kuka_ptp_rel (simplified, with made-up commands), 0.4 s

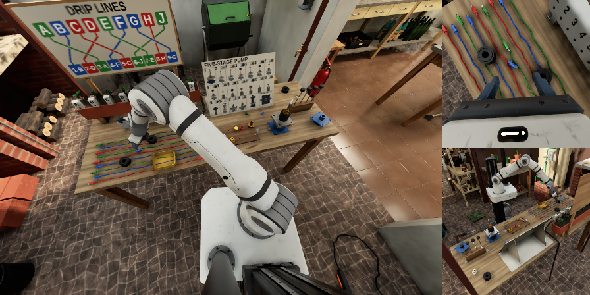R joints -51 53 86 32 21 127, 469 576 104, 11 43 -90, 97 -24 0, 74. Torso joints 532. Base. Camera -8 146 788, 52 -3 -85, -5 -100 0

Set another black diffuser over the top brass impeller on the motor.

PTP_REL {A1 -6.21, A2 7.77, A3 -12.85, A4 -8.77, A5 3.43, A6 12.26}
